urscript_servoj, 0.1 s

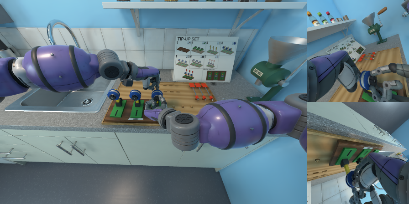R joints 102 36 -100 135 2 -71 -39, 492 0 122, 100 0 2, 1 74 -68, 20, tips 15 29 124, 24 64 126, 7 64 125, -10 41 65. L joints 117 44 -96 107 77 -29 22, 541 1 144, 15 -32 -93, -61 72 -34, 0, tips 21 -44 80, 17 -47 124, 6 -44 74, -10 -40 66. Torso joints 446. Base. Head 2 44. Camera 162 4 424, 72 3 -69, 4 -100 0
servoj([1.7728, 0.6338, -1.7537, 2.3527, 0.0411, -1.2374, -0.6827]) # right
rq_move(202) # right
set_thumb([0.015, 0.029, 0.124]) # right
set_index([0.024, 0.064, 0.126]) # right
set_middle([0.007, 0.064, 0.125]) # right
set_ring([-0.010, 0.041, 0.065]) # right
servoj([2.0461, 0.7709, -1.6723, 1.8700, 1.3475, -0.5142, 0.3927]) # left
rq_move(255) # left
set_thumb([0.021, -0.044, 0.080]) # left
set_index([0.017, -0.047, 0.124]) # left
set_middle([0.006, -0.044, 0.074]) # left
set_ring([-0.010, -0.040, 0.066]) # left
set_torso([0.446])
set_base([0.000, 0.000, 0.0000])
set_head([0.0357, 0.7666])

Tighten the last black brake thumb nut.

servoj([1.6088, 0.7192, -1.6720, 2.3437, -0.2058, -1.0626, -0.4496]) # right
rq_move(242) # right
set_thumb([0.015, 0.034, 0.123]) # right
set_index([0.023, 0.058, 0.124]) # right
set_middle([0.007, 0.061, 0.124]) # right
set_ring([-0.010, 0.041, 0.062]) # right
servoj([2.0383, 0.7671, -1.6791, 1.8650, 1.3436, -0.5145, 0.3911]) # left
set_thumb([0.022, -0.044, 0.081]) # left
set_index([0.016, -0.051, 0.125]) # left
set_middle([0.006, -0.044, 0.075]) # left
set_ring([-0.010, -0.041, 0.066]) # left
set_base([0.000, 0.000, 0.0001])
